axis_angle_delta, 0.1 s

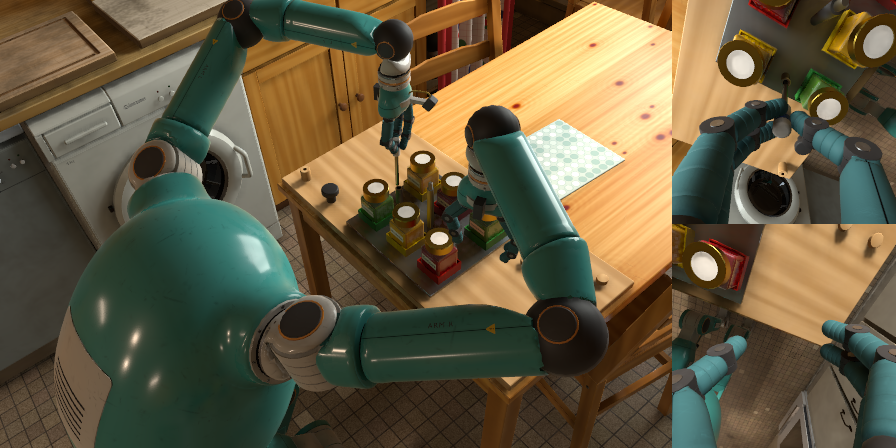R 442 -218 953, 0 0 -100, 44 -90 0, 66, tips 0 -42 145, 12 41 147, -12 41 147. L 525 96 930, -1 1 -100, -91 -41 0, 3, tips 0 13 145, 12 -5 146, -12 -10 146. Base. Camera -91 -668 1747, 35 60 -73, 79 -60 -11

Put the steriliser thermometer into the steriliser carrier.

right position: 0.0 0.0 0.0; gripper: 6.7; thumb: 0.0 0.0 0.0; index: 0.0 0.0 0.0; middle: 0.0 0.0 0.0
left position: 0.2 -0.3 -0.5; gripper: 0.0; thumb: 0.0 -0.9 -0.4; index: 0.0 0.2 -0.1; middle: 0.0 1.2 -0.5
base: 0.0 0.0 0.0
